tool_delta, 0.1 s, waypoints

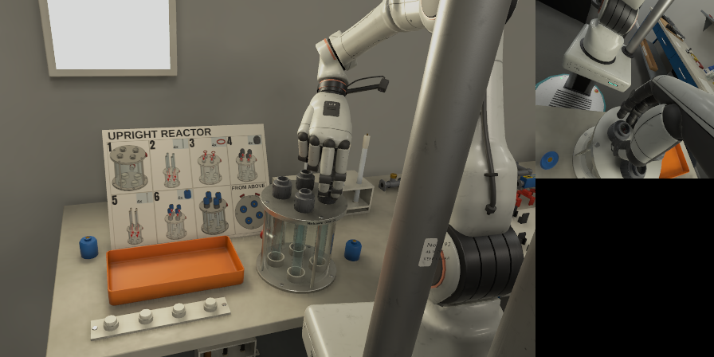R 166 410 873, 0 100 0, -16 0 -99, 43, tips 20 35 176, 34 99 178, 8 98 177, -14 60 80, -31 60 72. Base. Camera 642, 3 42 91, 100 -7 0

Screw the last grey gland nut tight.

R500501495500500459502t500499500i500500500m500501500r500500500l501498502 B500500500
